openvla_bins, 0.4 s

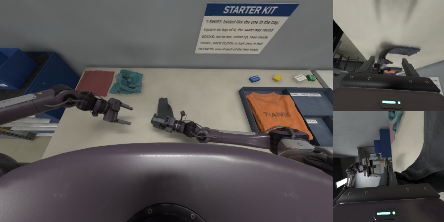R -67 52 645, -94 -23 24, 11 45 89, 4. L -205 26 614, 68 32 66, -1 -89 45, 79. Base. Head 0 63. Camera 714, 0 -45 -89

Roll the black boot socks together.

128 126 129 76 114 135 5 128 128 128 128 128 128 183 128 128 128 128 128
